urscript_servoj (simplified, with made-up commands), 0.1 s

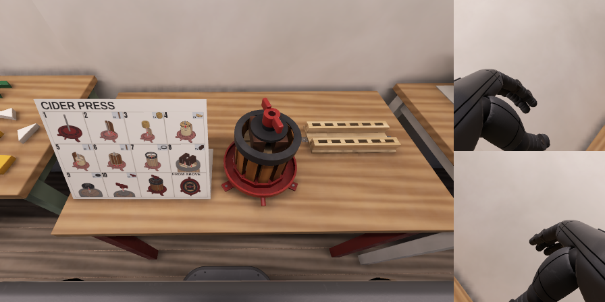R joints 139 105 -106 114 110 -50 -15, 447 -405 421, 56 26 -79, 71 34 62, 81, tips 13 -10 103, 18 89 104, 3 90 105, -10 90 102, -24 88 85. L joints 107 104 -81 114 118 -43 -19, 447 405 421, 56 -26 -79, -71 33 -62, 36, tips 12 -15 105, 19 -63 106, 6 -63 106, -8 -34 56, -18 -33 50. Torso joints 681. Base. Head 0 54. Camera 124 0 581, 58 0 -81, 0 -100 0
right: servoj([2.4232, 1.8288, -1.8415, 1.9869, 1.9140, -0.8798, -0.2611])
right: rq_move(0)
right: set_thumb([0.013, -0.010, 0.103])
right: set_index([0.018, 0.089, 0.104])
right: set_middle([0.003, 0.090, 0.105])
right: set_ring([-0.010, 0.090, 0.102])
right: set_little([-0.024, 0.088, 0.085])
left: servoj([1.8761, 1.8232, -1.4085, 1.9857, 2.0593, -0.7519, -0.3401])
left: rq_move(142)
left: set_thumb([0.012, -0.015, 0.105])
left: set_index([0.019, -0.063, 0.106])
left: set_middle([0.006, -0.063, 0.106])
left: set_ring([-0.008, -0.034, 0.056])
left: set_little([-0.018, -0.033, 0.050])
set_torso([0.681])
set_base([0.000, 0.000, 0.0000])
set_head([-0.0016, 0.9504])

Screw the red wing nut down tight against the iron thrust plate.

halt
